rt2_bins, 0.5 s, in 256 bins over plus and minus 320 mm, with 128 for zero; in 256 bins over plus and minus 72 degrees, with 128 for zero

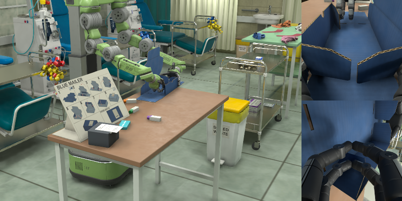R 562 -123 46, 4 82 -57, 2 57 82, 0, tips 19 -5 146, 18 8 146, -18 6 145, -18 -7 146. L 539 60 35, 0 -97 -25, -100 0 0, 126, tips 18 93 133, 18 -83 141, -18 -80 142, -18 85 139. Base. Camera 1568 -2400 794, -41 86 -32, 90 43 0

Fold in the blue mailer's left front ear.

0 126 107 128 126 128 128 255 128 128 128 128 128 128 128 128 128 128 128 128 128 128 128 128 128 128 0 128 128 128 128 128 128 128 128 128 128 128 128 128 128 128
